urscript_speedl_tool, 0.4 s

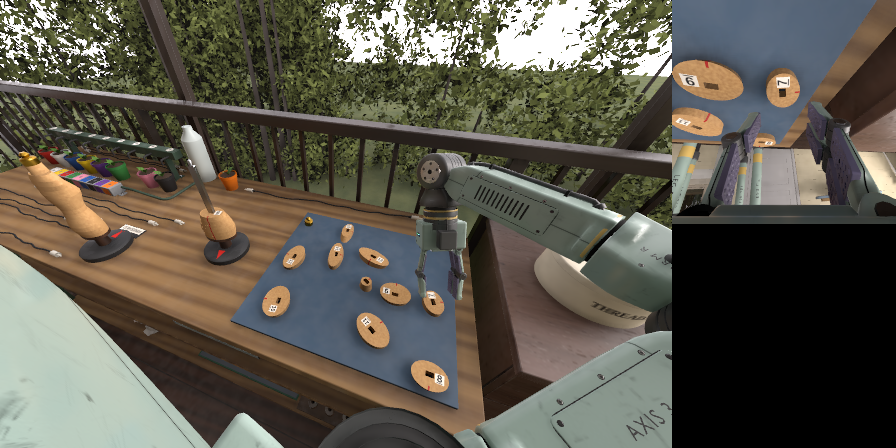R 220 433 289, 6 86 -50, 100 -9 -3, 54. Base. Camera 506, 0 66 75, 100 0 0

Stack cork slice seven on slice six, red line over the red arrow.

speedl(in_tool([0.052, -0.002, 0.079, -0.01, 0.00, -0.02]), a=5)
rq_move(141)
set_base([0.000, 0.000, 0.000])
